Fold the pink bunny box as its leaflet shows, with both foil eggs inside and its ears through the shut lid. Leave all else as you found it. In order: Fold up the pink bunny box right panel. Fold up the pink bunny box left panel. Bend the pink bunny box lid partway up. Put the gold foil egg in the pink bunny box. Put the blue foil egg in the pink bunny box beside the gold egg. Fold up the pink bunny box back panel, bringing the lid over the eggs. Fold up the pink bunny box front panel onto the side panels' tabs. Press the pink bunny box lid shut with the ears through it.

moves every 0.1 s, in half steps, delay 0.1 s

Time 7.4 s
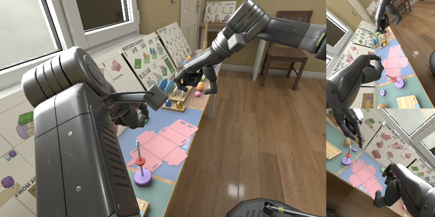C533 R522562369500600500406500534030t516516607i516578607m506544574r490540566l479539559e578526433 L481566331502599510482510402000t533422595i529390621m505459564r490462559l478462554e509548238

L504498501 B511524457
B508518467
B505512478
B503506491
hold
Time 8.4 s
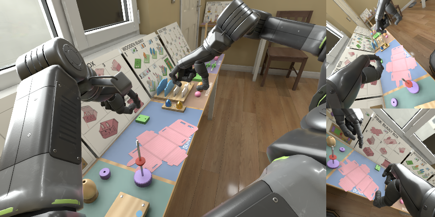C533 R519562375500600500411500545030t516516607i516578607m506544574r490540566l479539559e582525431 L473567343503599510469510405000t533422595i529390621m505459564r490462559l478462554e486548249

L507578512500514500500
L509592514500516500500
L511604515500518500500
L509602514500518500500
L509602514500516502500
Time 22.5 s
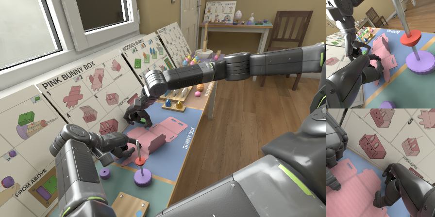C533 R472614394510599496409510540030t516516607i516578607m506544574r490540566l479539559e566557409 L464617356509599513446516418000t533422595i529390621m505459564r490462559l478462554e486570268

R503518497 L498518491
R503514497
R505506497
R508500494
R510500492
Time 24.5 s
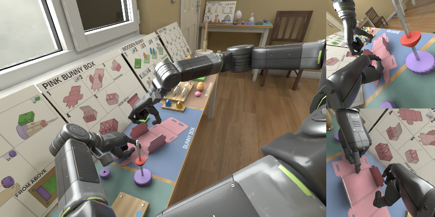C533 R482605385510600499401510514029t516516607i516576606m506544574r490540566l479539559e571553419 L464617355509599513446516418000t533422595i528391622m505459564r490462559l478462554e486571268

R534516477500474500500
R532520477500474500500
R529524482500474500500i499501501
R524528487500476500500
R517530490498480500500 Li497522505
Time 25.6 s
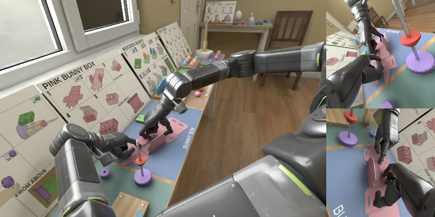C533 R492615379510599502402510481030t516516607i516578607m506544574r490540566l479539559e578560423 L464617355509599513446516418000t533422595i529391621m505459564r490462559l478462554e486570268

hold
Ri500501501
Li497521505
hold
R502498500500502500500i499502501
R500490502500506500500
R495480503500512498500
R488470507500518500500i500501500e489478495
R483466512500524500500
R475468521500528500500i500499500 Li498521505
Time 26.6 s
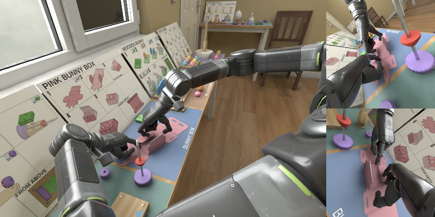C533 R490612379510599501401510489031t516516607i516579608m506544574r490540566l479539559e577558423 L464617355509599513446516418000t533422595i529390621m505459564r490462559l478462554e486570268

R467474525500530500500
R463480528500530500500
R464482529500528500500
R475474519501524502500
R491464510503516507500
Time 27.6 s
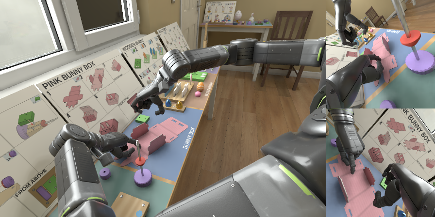C533 R485593388501600505402500519031t516516607i516579608m506544574r490540566l479539559e575547425 L464617355509599513446516418000t533422595i529390621m505459564r490462559l478462554e486570268

hold
hold
hold
hold
R512506509498490501500
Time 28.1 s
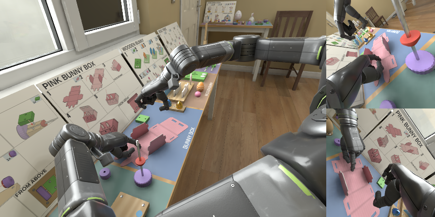C533 R488590389498600509401497516031t516516607i516579608m506544574r490540566l479539559e578546427 L464617355509599513446516418000t533422595i529390621m505459564r490462559l478462554e486570268

R524516518495480503500
R536524529493474504500 Li497521506
R540526532493470504500
R542526532493468504500
R540526530491466502500 Li498519505
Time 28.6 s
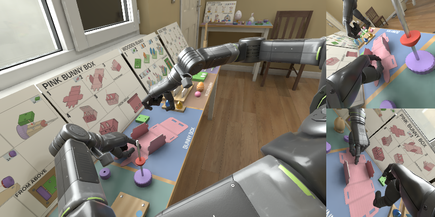C533 R494594393494600504400494498031t516516607i516579608m506544574r490540566l479539559e588550435 L464617355509599513446516418000t533422595i529391622m505459564r490462559l478462554e486570268

R539528528493466503500
R537530527495468503500e550510522
R535532525495468503500e543508518
R533534524498466501500
R532534520500468502500
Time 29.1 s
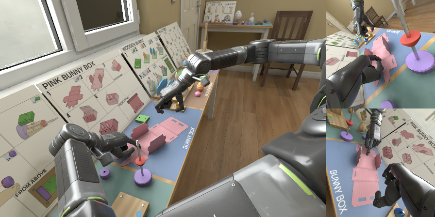C533 R504602400491600497405491469031t516516607i516579608m506544574r490540566l479539559e602554442 L464617355509599513446516418000t533422595i529391622m505459564r490462559l478462554e486570268

R529536517500472502500 Li498518504
R518536510500482502500
R507536504500492500500
R502532500
R500528498 Li497519504
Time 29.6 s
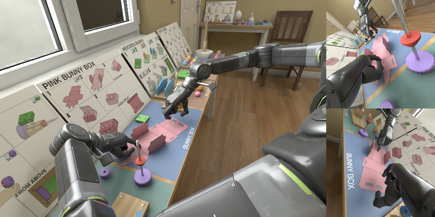C533 R510612404491599495414489451031t516516607i516579608m506544574r490540566l479539559e608559443 L464617355509599513446516418000t533422595i529391622m505459564r490462559l478462554e486570268

R500520500
R498514500 Li497519504
R497506495
R494502490 Li498518504
R490500489
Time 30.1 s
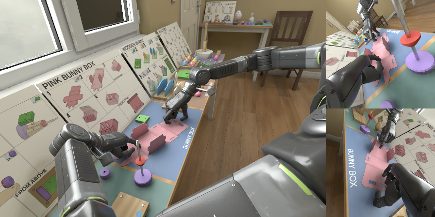C533 R510617404491599495414490450031t516516607i516579608m506544574r490540566l479539559e607562441 L464617355509599513446515418000t533422595i528391621m505459564r490462559l478462554e486570268

R490498491
R494498492
R496496493i500500499
R497490495t500502499
R495482495
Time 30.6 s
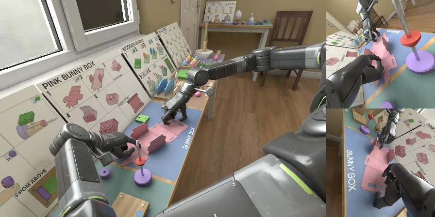C533 R508617402491600495414490450032t515514608i516578608m506544574r490540566l479539559e606562441 L464617355509599513446515418000t533422595i529391621m505459564r490462559l478462554e486570268

R494472492t501503498
R492464490e491478502
R489458485t501503498e487474501
R484458482t501503498 Li498516504
R482462481t500500499 Li498515504
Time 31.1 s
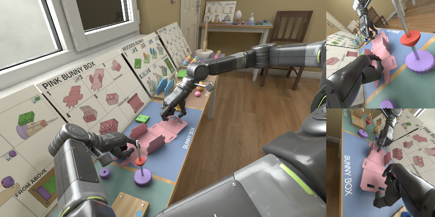C533 R507610401491599495414490450030t516516607i516578607m506544574r490540566l479539559e604558441 L464617355509599513446516417000t533422595i528393622m505459564r490462559l478462554e486570267

R478464478t500498500
R477468476t500498501
R477474476
R485484484 Li499515504
R497494495
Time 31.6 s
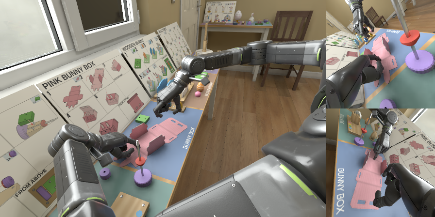C533 R501602395491599495414490450030t516516607i516578607m506544574r490540566l479539559e597554439 L463617355509599513446516418000t533422595i528392622m505459564r490462559l478462554e486570267

R513502513 Li499515504
R525506524 Li499514504
R533500533
R534488531
R530478521502508500500e531480518 Li498513504
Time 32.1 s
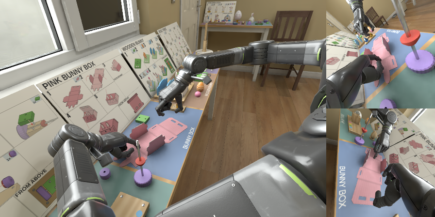C533 R504602398491599495414490450030t516516607i516579607m506544574r490540566l479539559e601554441 L463617355509599513446516417000t533422595i529392622m505459564r490462559l478462554e486570267

R523472506504516501500
R521466497506520501500
R524462495506522499500 Li499512504
R523462497508522500500
R519470498506520501500
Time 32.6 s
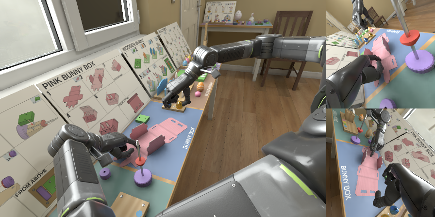C533 R511594401490599500408491462030t516516607i516579607m506544574r490540566l479539559e608548445 L463617355509599513446516417000t533422595i528391622m505459564r490462559l478462554e486570267

R511482498504512501500 Li499512503
Li499511503
hold
hold
hold
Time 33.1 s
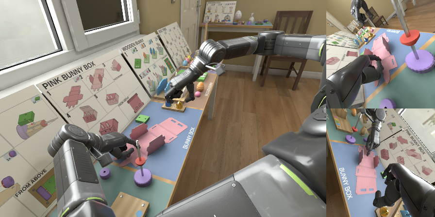C533 R513590400490599504405491471030t516516607i516579607m506544574r490540566l479539559e609546445 L463617355509599513446516417000t533422595i529391622m505459564r490462559l478462554e486570267

R494528507496490499500 L505518497i499511503
R489558512492478498500
R484584517490470498500 L505516497
R481586518490468500500 Li499510503
R489574512494478501500e491538488
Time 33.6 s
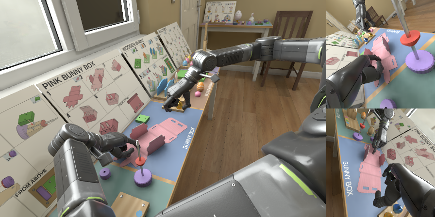C533 R510603403491600497411491456030t516516607i516579607m506544574r490540566l479539559e608552444 L463617355508599512446515417000t533422595i529391622m505459564r490462559l478462554e486570267

R497554505498490501500e496524493
R500540502 Li499509502
R502532500
R500520500
R500514498
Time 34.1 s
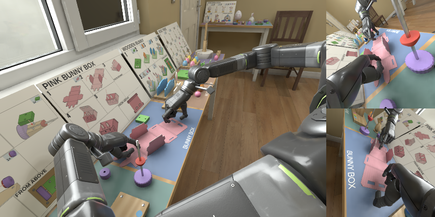C533 R509616404491599494414490450030t516516607i516579607m506544574r490540566l479539559e607559442 L463617355508599512446515417000t533422595i528391621m505459564r490462559l478462554e486570267

R497506495 Li500509503
R494502492
R492500492
R492500492 Li500510504
R496498493
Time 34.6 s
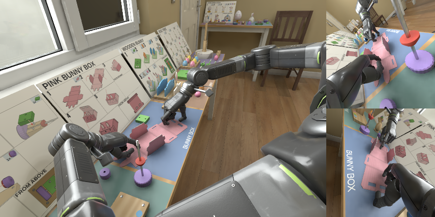C533 R508617402492600495414490450031t516515607i516579607m506544574r490540566l479539559e605560441 L463617355508599512446514417000t533422595i528391621m505459564r490462559l478462554e486570267

R496496493
R497490493 Li500509503
R497482493t500502499
R496470493 Li500508502
R492462490
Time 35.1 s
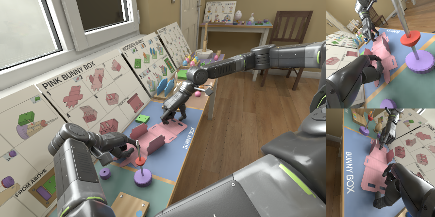C533 R507615402492600495414490450032t515514608i516579607m506544574r490540566l479539559e604559441 L463617355508599512446515417000t533422595i529391622m505459564r490462559l478462554e486570267

R487458485t501503498 Li500507502
R484458480t501504498
R479460475
R476464472t501504498e471480493
R470472468t501504498e467482490 Li500506502
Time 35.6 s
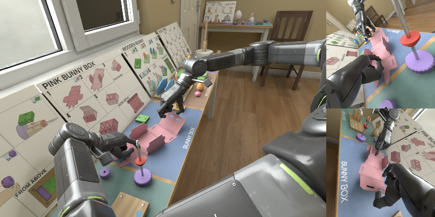C533 R504604399491600495414490450031t516515607i516579607m506544574r490540566l479539559e602555441 L463617355508599512446514417000t533422595i528391622m505459564r490462559l478462554e486570267

R470480468
R481492477 Li501506502
R494504492
R512512511t500498500
R526516522
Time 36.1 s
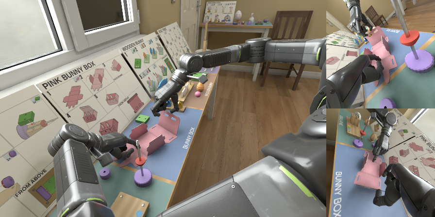C533 R500600394492600495414490450027t517519606i516579607m506544574r490540566l479539559e595551439 L463617354508599512446515417000t533422595i529390621m505459564r490462559l478462554e486570267

R532508530t499497500
R534492531t499497500
R532476522501508502500t499498500
R525470506504516501500t500498500
R523464497506522501500t500499500
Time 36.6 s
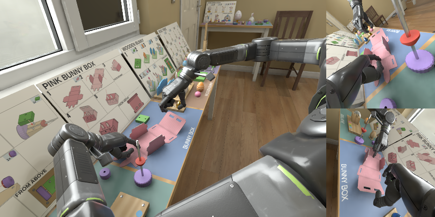C533 R507599401490599496412490453030t516516607i516579607m506544574r490540566l479539559e604552443 L463617355508599512446515417000t533422595i529390621m505459564r490462559l478462554e486570267

R524462495508524502500e516464510
R523464497508522502500
R519468498506518499500
R512482501502512499500
hold
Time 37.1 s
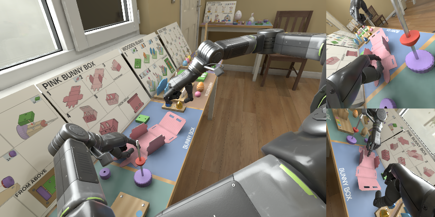C533 R512590400490599504405491470030t516516607i516579607m506544574r490540566l479539559e608544445 L463617355508599512446514417000t533422595i529390621m505459564r490462559l478462554e486570267

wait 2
Rt501499501i500501502 Li500508503
Rt502495508i499506510
Rt503487515i499516516
Rt498478515i499521514
Rt498478508i500516507
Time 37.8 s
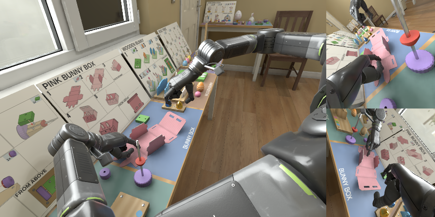C533 R512590400490599504405492471040t518511615i515586618m506544574r490540566l479539559e608544445 L463617355508599512446514417000t533422595i529390621m505459564r490462559l478462554e486570267

Rt499486502i501507502
Rt499494499i501504499
Rt499497499
hold
Rt500499500 Li499508503
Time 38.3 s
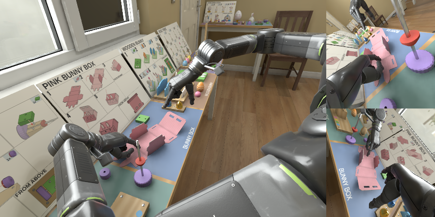C533 R512590400490599504405492471069t515489623i515602625m506544574r490540566l479539559e608544445 L463617355508599512446514417000t533422595i529390621m505459564r490462559l478462554e486570267

hold
hold
R502498500
R503496505501500502500t500504501i500497500
R504494517504502501500t500509501i500491500
R507492539508502502500t500511501i500490500
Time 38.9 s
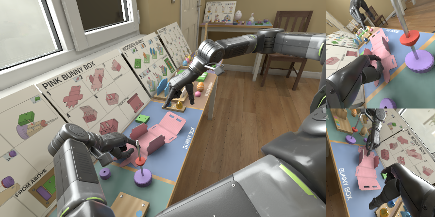C533 R512590400490599504405491470068t515489623i515600626m506544574r490540566l479539559e608544446 L463617355508599512446515417000t533422595i529390621m505459564r490462559l478462554e486570267

R510492564510504502500t500513500
R512494581511504505500t500512500i500493499 Li500508502
R514498590513504505500t500512500i500489500
R513504585514504503500t500513500i500489500
R512514573512504503500t500503500i500498500
